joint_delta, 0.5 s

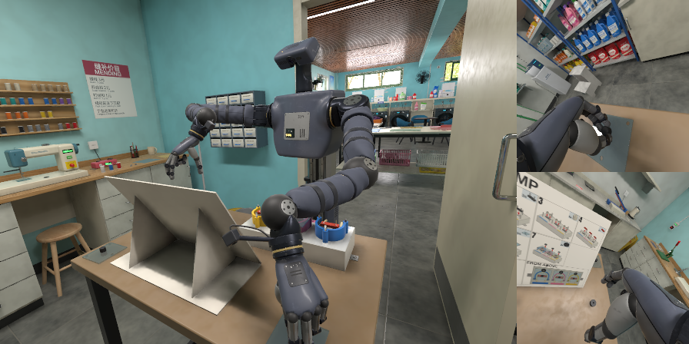R joints 102 50 -100 118 58 -85 91, 538 -216 214, 1 0 -100, 93 -37 1, 88, tips 15 -5 124, 24 98 126, 6 98 125, -10 40 66, -22 39 59. L joints 56 22 -43 48 11 -76 70, 716 361 23, -1 0 -100, -60 -80 0, 9, tips 15 -34 125, 23 -58 125, 6 -58 125, -10 -40 62, -21 -39 57. Torso joints 750. Base. Camera 994 553 415, -72 -65 -25, -65 75 -7

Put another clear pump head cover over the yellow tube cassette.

R500500500500500500500500t500501500i500499500m500499500r500500500l501500500 L472583520674593499329491t501484495i499508498m500507497r500499494l500499496 B500500500
